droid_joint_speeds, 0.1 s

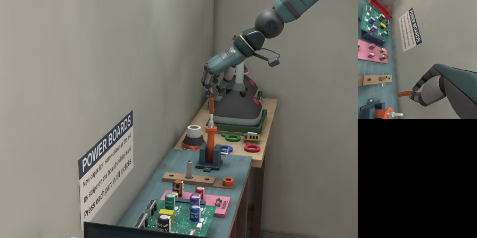R joints 9 10 122 2 -30, 580 -86 233, 16 -33 -93, 96 25 8, 0, tips 15 37 124, 16 56 125, 6 44 65. Torso joints 533. Camera 935 1420 657, -17 -94 -31, -99 17 2

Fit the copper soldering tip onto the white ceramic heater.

[0.24, -0.07, -0.01, 0.08, 0.02, 1.00, 0.000, 0.000, 0.000, 0.000, 0.000, 0.000, 0.000, 0.000, 0.000, 0.000]
